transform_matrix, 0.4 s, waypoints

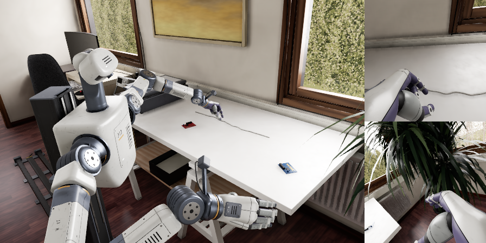R 565 -256 995, 31 76 -57, 94 -35 5, 96, tips 15 -12 123, 21 106 124, 4 106 125, -13 107 122, -28 104 102. L 479 733 803, 46 -18 -87, -35 -94 1, 12, tips 15 -28 125, 15 -66 125, 6 -44 74, -10 -40 66, -21 -39 59. Base. Camera 493 -858 1526, -15 89 -42, 99 13 -7
right matrix: 0.160 0.937 0.311 0.565 0.550 -0.347 0.760 -0.256 0.820 0.049 -0.570 0.995; gripper: 0.096; thumb: 0.015 -0.012 0.123; index: 0.021 0.106 0.124; middle: 0.004 0.106 0.125; ring: -0.013 0.107 0.122; little: -0.028 0.104 0.102
left matrix: 0.814 -0.349 0.465 0.479 -0.298 -0.937 -0.180 0.733 0.499 0.008 -0.867 0.803; gripper: 0.012; thumb: 0.015 -0.028 0.125; index: 0.015 -0.066 0.125; middle: 0.006 -0.044 0.074; ring: -0.010 -0.040 0.066; little: -0.021 -0.039 0.059
base: 0.000 0.000 0.000

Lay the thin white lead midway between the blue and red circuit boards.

right matrix: 0.160 0.937 0.311 0.565 0.549 -0.347 0.760 -0.256 0.820 0.049 -0.570 0.995
left matrix: 0.756 -0.490 0.434 0.530 -0.424 -0.872 -0.245 0.729 0.498 0.001 -0.867 0.782; thumb: 0.015 -0.027 0.125; middle: 0.006 -0.044 0.075; ring: -0.010 -0.040 0.065
